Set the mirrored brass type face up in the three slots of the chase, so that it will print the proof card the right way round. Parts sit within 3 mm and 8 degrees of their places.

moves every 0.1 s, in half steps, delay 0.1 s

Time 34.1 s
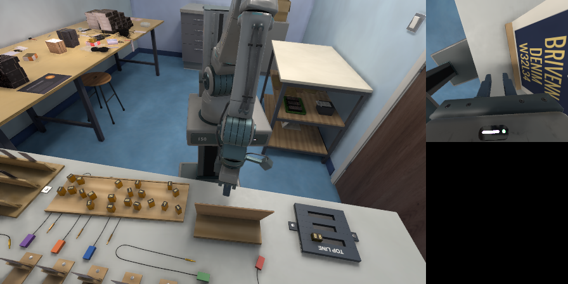C541 R515632343501600500476500403025e522500391

R356498514501504502500
R356498512500504500500
R355498511500506500500e439510484
R356500508501506502500
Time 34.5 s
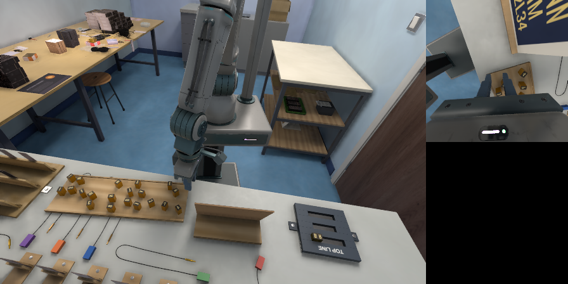C541 R487631346501600500472500404025e508500390

R357502505501506502500
R355502506
R353500507500504500500
R357502505501506502500
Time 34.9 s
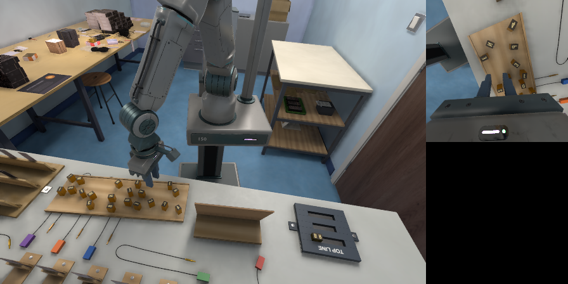C541 R458632348501600500469500405025e495504386

R358502507501506502500e431538479
R357504510501506502500e429542480
R358506512e425546486
R361508515498504501500e421548492
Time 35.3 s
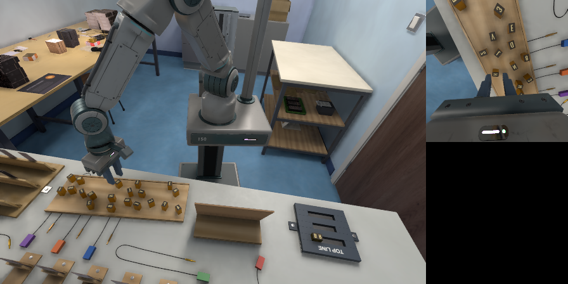C541 R429632349501600500465501406025e480511382

R369508518498504501500
R388506518500506500500
R411508515501504502500
R442508511
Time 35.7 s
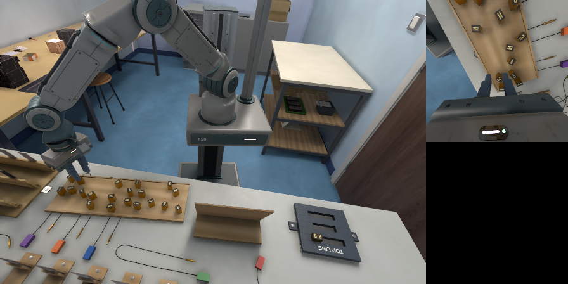C541 R403633352501600500462500407025e465521381

R464508508
R484504504
hold
hold
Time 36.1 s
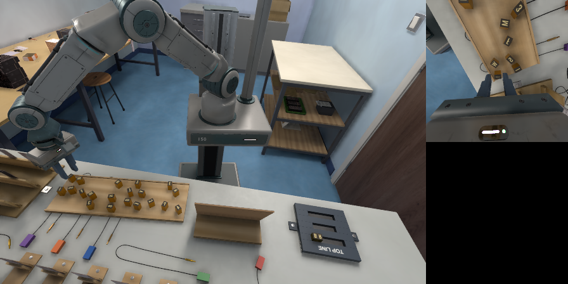C541 R394635354500600500462500408025e459525382

hold
hold
R501508497500504500500
R501516497
